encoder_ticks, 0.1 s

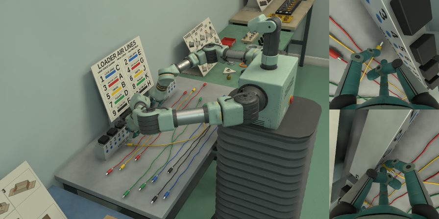R joints 83 17 -98 78 -140 81 44, 647 -66 56, 40 0 -92, -92 -2 -40, 18, tips 0 28 103, 10 6 144, -11 4 145. L joints 87 38 -103 91 -132 72 37, 617 211 53, 36 -3 -93, 93 -7 37, 28, tips 0 -28 102, 16 -9 147, -16 -10 147. Torso joints 392. Base. Camera -312 1406 1160, 43 -72 -54, -87 -49 -5
2998,2240,930,2938,458,2975,2553,18,0,28,103,10,6,144,-11,4,145,3033,2478,871,3086,549,2868,2468,28,0,-28,102,16,-9,147,-16,-10,147,392,0,0,2048

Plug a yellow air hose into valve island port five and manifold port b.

2995,2245,928,2952,447,2974,2566,3,0,28,102,-7,-2,134,6,-2,135,3033,2479,871,3086,549,2868,2468,28,0,-28,102,17,-10,147,-16,-10,147,392,0,0,2048
